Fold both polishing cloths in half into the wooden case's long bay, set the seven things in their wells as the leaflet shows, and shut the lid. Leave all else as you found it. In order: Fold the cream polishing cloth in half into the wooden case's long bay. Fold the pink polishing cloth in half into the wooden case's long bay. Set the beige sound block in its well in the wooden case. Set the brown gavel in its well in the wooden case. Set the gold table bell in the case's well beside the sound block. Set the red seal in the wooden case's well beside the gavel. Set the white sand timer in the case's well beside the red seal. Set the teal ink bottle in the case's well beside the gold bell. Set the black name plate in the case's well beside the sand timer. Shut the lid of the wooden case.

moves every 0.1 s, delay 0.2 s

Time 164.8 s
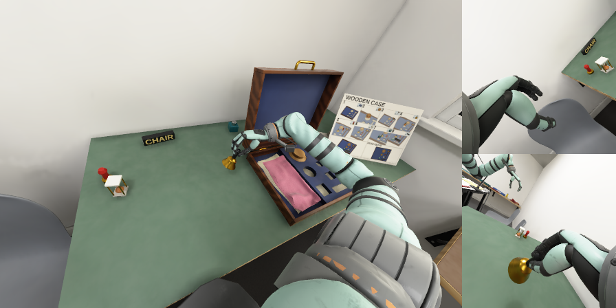C546 R528592346456587478410456507007t512530604i518550605m503549605e612574299 L387561254491596525532526409048t512492605i518430605m503430605e387577172 E459535

R569496505503512490500
R569498506503514489500
R569499507503515488500
R569500507502516487500
R568502507502516486500
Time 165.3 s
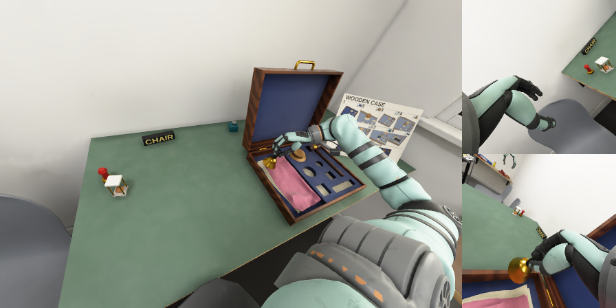C546 R565591350469595493408472527007t513530604i518550606m503549604e623568281 L387561254491597525532526409048t512492605i518430605m503430605e387577172 E459535

R566505507502516485500
R563507507501516485500
R554509506500515487500
R543511505499512490500
R528511503499507493500t501509498i499492497m501499500
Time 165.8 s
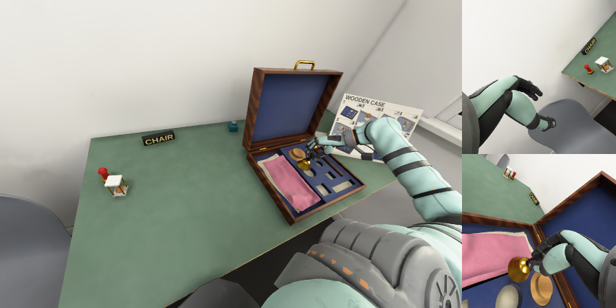C545 R599595354493600501415494552007t513530604i518550606m503549604e626563273 L387561254491597525532526409048t512492605i518430605m503430605e387577172 E459535

R515510501500504496500
R506505499
hold
hold
hold
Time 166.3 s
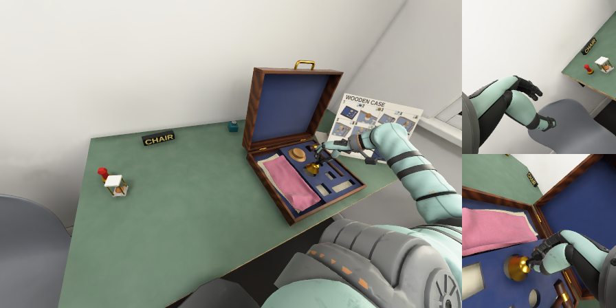C546 R607600355499600500419499558007t513530605i518550605m504549605e626564272 L387561254491597525532526409048t512492605i518430605m503430605e387577172 E459535

hold
hold
R499498498
hold
hold
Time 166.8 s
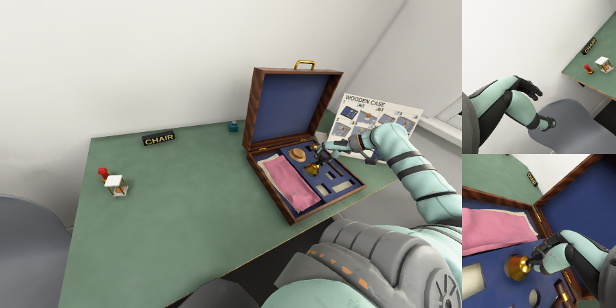C546 R607600355499600500419499558007t513530605i518550605m504549605e626564272 L387561254491597525532526409048t512492605i518430605m503430605e387577172 E459535

hold
hold
hold
hold
R498502499
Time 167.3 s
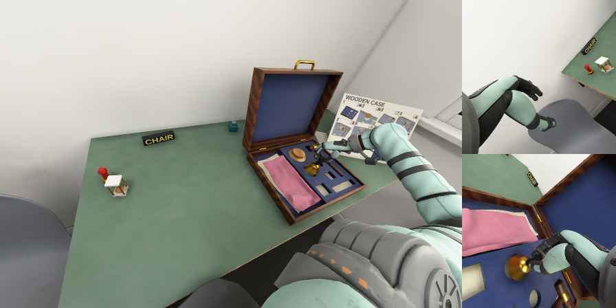C546 R607600355499600500419499558007t513530605i518550605m504549605e626564272 L387561254491597525532526409048t512492605i518430605m503430605e387577172 E459535

R497506499
R498508499499500500500
R499508499
R499508499
R500507499
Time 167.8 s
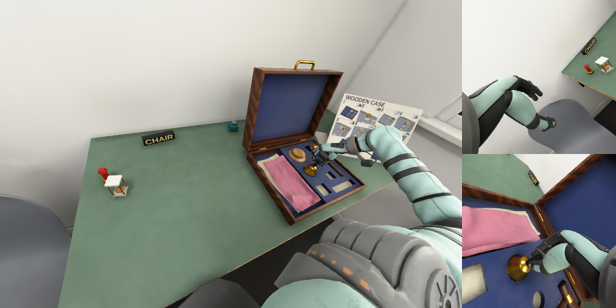C546 R606604355499600499419500558007t513530605i518550605m504549605e625566272 L387561254491597525532526409048t512492605i518430605m503430605e387577172 E459535

R500506499
R500505499
R500502499
hold
hold
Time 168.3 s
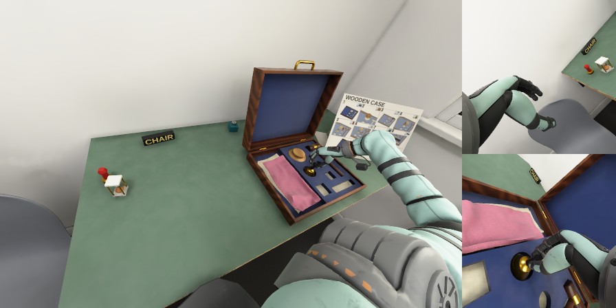C545 R606608355499600499419500558007t513530605i518549605m504549605e625568272 L387561254491597525532526409048t512492605i518430605m503430605e387577172 E459535

Rt501505499i499496499m500499500
R500498499t500501500i500500501m500499500
R500497499t500499500i500501500m500501500
Rt500499500i500501500m500502500
R500497499t500498499i500502499m500503499
R500495499t500498500i500503500m500503500
R500487498t500492499i500508499m500508500
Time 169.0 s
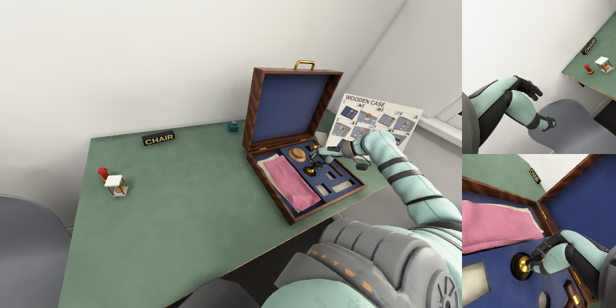C546 R606607355499600499419500558011t512527605i518551606m504551605e625568272 L387561254491597525532526409048t512492605i518430605m503430605e387577172 E459535

R500479498t500487500i500513500m500513501
R499476498t500487500i500512500m500512500
R494478498501501501500m500508500
R482487496
R468497493502502501500
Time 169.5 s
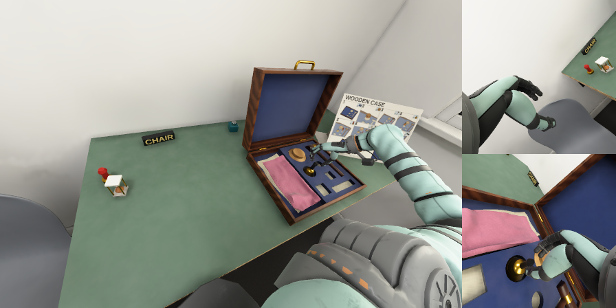C545 R606599355499600500419500558038t512514605i518565605m504564605e626563272 L387561254491597525532526409048t512492605i518430605m503430605e387577172 E459535

R453506491503503502500
R441510489503504503500
R436512489503504503500
R435513490504504504500
R434513492503504504500
